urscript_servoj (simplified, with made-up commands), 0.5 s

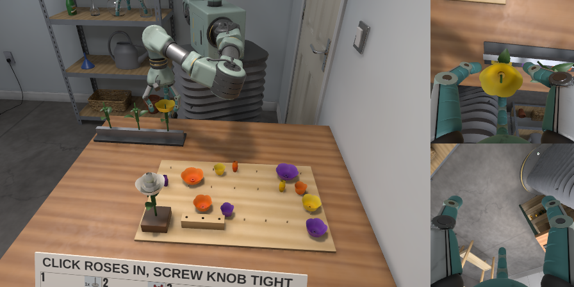R joints -1 136 7 108 -73 97 78, 348 -400 343, 0 0 -100, 0 100 0, 142, tips 0 -82 147, 71 41 147, -71 41 147. L joints 77 72 -61 130 -130 133 20, 343 341 158, -2 -1 -100, 98 17 -2, 82, tips 0 49 147, 42 -25 146, -43 -25 146. Torso joints 312. Base. Camera 492 1307 672, -28 -76 -58, -94 34 0
right: servoj([-0.0151, 2.3810, 0.1261, 1.8891, -1.2795, 1.6905, 1.3684])
right: rq_move(0)
right: set_thumb([0.000, -0.082, 0.147])
right: set_index([0.071, 0.041, 0.147])
right: set_middle([-0.071, 0.041, 0.147])
left: servoj([1.3443, 1.2508, -1.0685, 2.2715, -2.2720, 2.3236, 0.3455])
left: rq_move(108)
left: set_thumb([0.000, 0.049, 0.147])
left: set_index([0.042, -0.025, 0.146])
left: set_middle([-0.043, -0.025, 0.146])
set_torso([0.312])
set_base([0.000, 0.000, 0.0000])

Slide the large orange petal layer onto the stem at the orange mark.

right: servoj([-0.0135, 2.3812, 0.1261, 1.8905, -1.2794, 1.6906, 1.3693])
left: servoj([1.5054, 1.3349, -1.1110, 2.1766, -2.2774, 2.4548, 0.1083])
left: rq_move(107)
left: set_index([0.043, -0.025, 0.146])
set_base([0.000, 0.000, -0.0001])
